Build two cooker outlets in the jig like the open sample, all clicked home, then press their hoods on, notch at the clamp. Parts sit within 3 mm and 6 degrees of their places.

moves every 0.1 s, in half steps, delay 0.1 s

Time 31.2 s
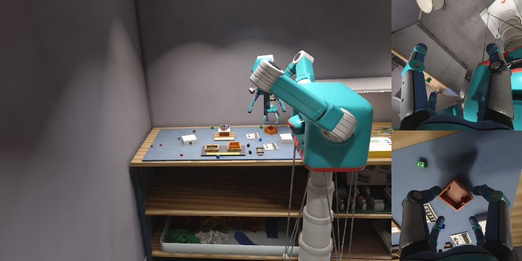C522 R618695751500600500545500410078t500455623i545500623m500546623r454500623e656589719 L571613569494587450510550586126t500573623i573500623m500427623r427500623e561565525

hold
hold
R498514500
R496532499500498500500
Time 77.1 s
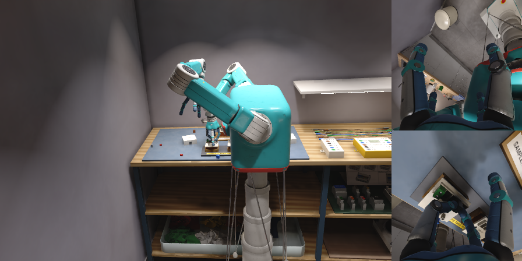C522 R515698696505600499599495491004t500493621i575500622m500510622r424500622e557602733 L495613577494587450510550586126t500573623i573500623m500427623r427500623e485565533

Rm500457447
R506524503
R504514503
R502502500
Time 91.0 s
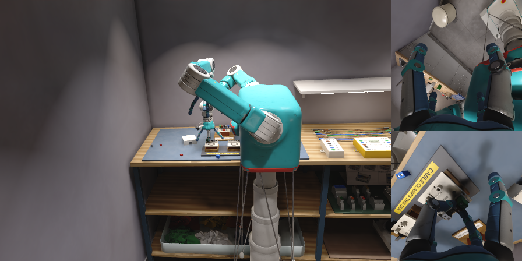C522 R508697696501600502509497600011t500490620i576500622m500514621r415500618e557606731 L505613576494587450510550586126t500573623i573500623m500427623r427500623e495565532

hold
hold
R502502500t500526478m500461464
R502504500t500511493m500482490
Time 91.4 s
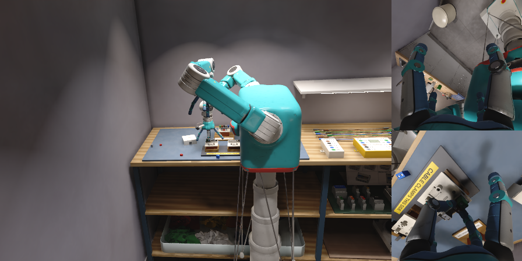C522 R508697696501600502509497600011t500490620i576500622m500514621r415500618e557606731 L505613576494587450510550586126t500573623i573500623m500427623r427500623e495565532

Rt500499500m500500501
R500500498t500498500m500502500
Rt500498500m500503500
Rt500498500
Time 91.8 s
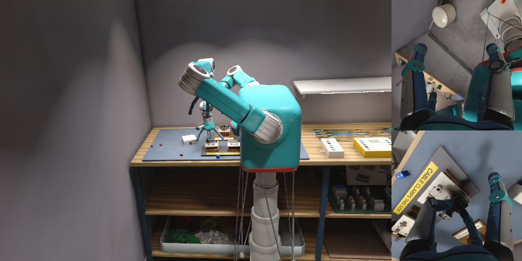C522 R508698696501600503509497600015t500487621i576500622m500516622r415500618e557607731 L505613576494587450510550586126t500573623i573500623m500427623r427500623e495565532

hold
R502496500
R500480500
R492464497500504500500t500499500i505500498m500501500r497500498
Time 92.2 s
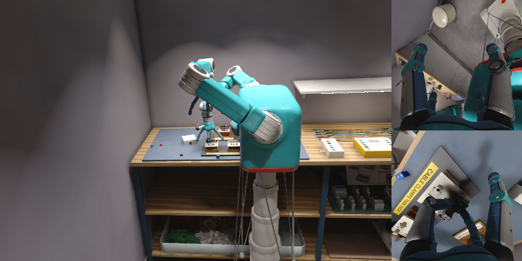C522 R508698696501600502509497600019t500485621i576500622m500517622r415500618e557607731 L505613576494587450510550586126t500573623i573500623m500427623r427500623e495565532

R464462485500510500500t500497501i511500493m500502500r495500496
R429472475498518500500t500498502i519500487m500500501r489500491
R409494467498526500500t500502500i515500489m500493498e420526479
R401514463500530502500t500499502i511500491m500499501e406534468
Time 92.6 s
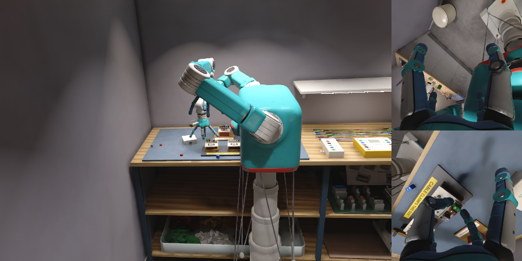C522 R497691693502600501519498598022t500483622i589500615m500518622r411500615e552607730 L505613576494587450510550586126t500573623i573500623m500427623r427500623e495565532

R399524461500532502500t500506498i503500497m500490496r495500496
R401526461500532502500t500514492i497500502m500480488r499500499
R413524466500528502500t500498501i501500500m500503502r497500497
R424518472500520502500i502500499
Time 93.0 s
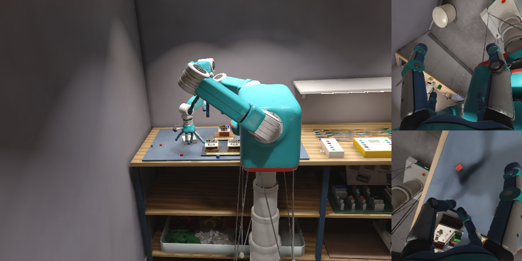C522 R475697685501600501541499591000t500492618i593500610m500505617r407500611e532615722 L505613576494587450510550586126t500573623i573500623m500427623r427500623e495565532

R443512479500512502500m500513507
R464508485500508502500i501500499
R483502493
Rm500501500
